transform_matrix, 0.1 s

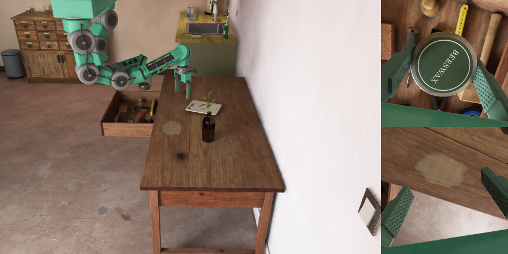R 476 0 965, 0 2 -100, 58 -81 -2, 104. L 164 582 766, 0 34 -94, 100 0 -1, 83. Base. Camera 524 -1804 1753, 0 87 -49, 100 1 1
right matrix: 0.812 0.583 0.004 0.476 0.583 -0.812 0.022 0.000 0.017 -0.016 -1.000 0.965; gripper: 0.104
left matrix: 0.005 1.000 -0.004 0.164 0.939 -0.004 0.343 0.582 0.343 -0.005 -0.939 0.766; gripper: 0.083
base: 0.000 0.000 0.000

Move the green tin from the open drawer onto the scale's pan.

left matrix: 0.125 0.991 0.049 0.214 0.930 -0.134 0.343 0.549 0.346 0.003 -0.938 0.784; gripper: 0.074
